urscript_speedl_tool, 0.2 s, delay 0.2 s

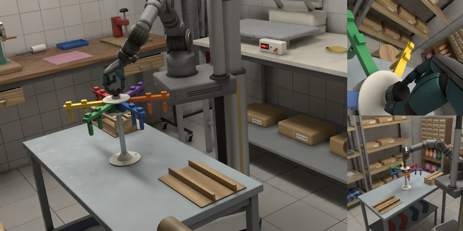R -257 496 1630, 0 100 0, -100 0 7, 22, tips 16 15 104, 12 62 106, 6 38 52. Base. Camera 775, -3 35 94, 100 9 0

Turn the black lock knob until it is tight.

speedl(in_tool([0.004, -0.004, 0.004, 0.01, 0.01, -1.95]), a=5)
rq_move(167)
set_thumb([-0.005, 0.005, 0.000])
set_index([0.001, -0.006, 0.000])
set_middle([0.000, -0.001, 0.014])
set_base([0.000, 0.000, 0.00])
